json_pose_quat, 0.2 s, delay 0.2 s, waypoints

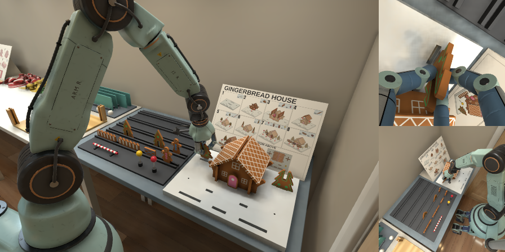R 405 -224 81, 31 -4 -95, 94 -13 31, 3, tips 0 -15 146, 6 3 144, -7 3 144. Base. Camera -268 -434 573, 81 33 -49, 38 -92 1
{"arm": {"position": [0.405, -0.224, 0.081], "rotation": [0.117, 0.744, 0.649, 0.105], "gripper": 0.003, "thumb": [0.000, -0.015, 0.146], "index": [0.006, 0.003, 0.144], "middle": [-0.007, 0.003, 0.144]}, "base": [0.000, 0.000, 0.000]}

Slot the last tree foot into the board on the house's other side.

{"arm": {"position": [0.404, -0.224, 0.078], "rotation": [0.118, 0.744, 0.649, 0.103], "gripper": 0.000, "thumb": [0.000, 0.004, 0.135], "index": [0.004, -0.009, 0.139], "middle": [-0.003, -0.008, 0.138]}}
